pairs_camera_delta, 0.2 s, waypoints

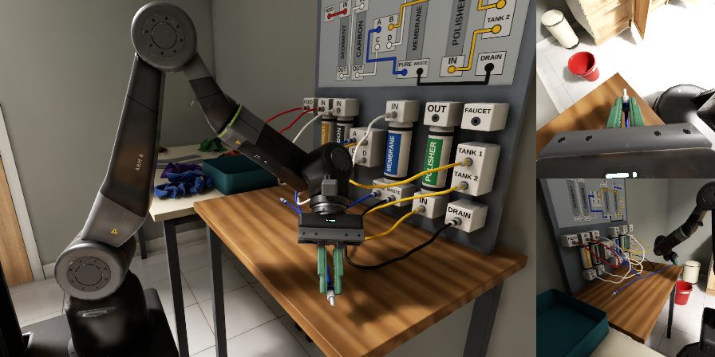R 104 180 503, -5 92 -38, -100 -2 9, 12. Base. Camera 1171, -1 -96 -29

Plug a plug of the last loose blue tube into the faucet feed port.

position x=-6 y=-44 z=-21 rotation rx=+2.0 ry=-5.4 rz=-1.3 grip=-12 | base forward=+0 left=+0 turn_left=+0.0
